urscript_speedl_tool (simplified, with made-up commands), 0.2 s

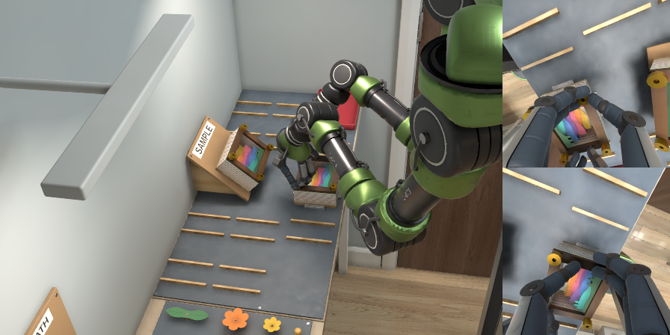R 105 1056 1327, 0 100 0, 98 0 20, 17, tips 0 -17 144, 12 18 146, -12 15 145. L 28 1054 1214, 0 100 0, -78 0 63, 2, tips 0 10 144, 12 -3 145, -12 -14 147. Base. Camera 1128, -5 63 77, 100 8 0

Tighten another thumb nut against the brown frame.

right: speedl(in_tool([0.000, 0.000, 0.000, 0.00, 0.00, 0.00]), a=5)
right: rq_move(214)
right: set_thumb([0.000, 0.000, 0.000])
right: set_index([0.000, 0.000, 0.000])
right: set_middle([0.000, 0.000, 0.000])
left: speedl(in_tool([0.000, 0.000, 0.000, 0.00, 0.00, 0.00]), a=5)
left: rq_move(243)
left: set_thumb([0.000, 0.019, -0.001])
left: set_index([0.000, -0.015, 0.001])
left: set_middle([0.000, -0.018, -0.002])
set_base([0.000, 0.000, 0.00])
